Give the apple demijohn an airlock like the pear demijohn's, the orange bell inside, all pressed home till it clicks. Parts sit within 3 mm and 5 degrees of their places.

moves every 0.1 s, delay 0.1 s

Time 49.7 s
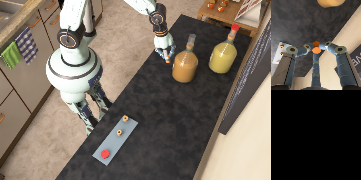C553 R542711470523597495584478451017t500486646i515509646m485509646e453607482

R538483540504499508500
R538486540503500509500
R537488539502500509500
R538490541502500508500
R538493541501500507500
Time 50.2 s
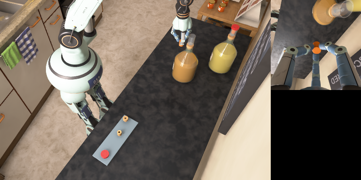C553 R562703492506600500587495450017t500486646i515509646m484509646e474619488

R536498539500500505500
R533503536500500503500
R526505528
R518506519501500500500
R509504509
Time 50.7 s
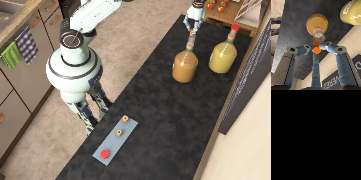C553 R577704509500600500587500450017t500486646i515509646m484509646e491636497

hold
hold
hold
R501504499
R501509499
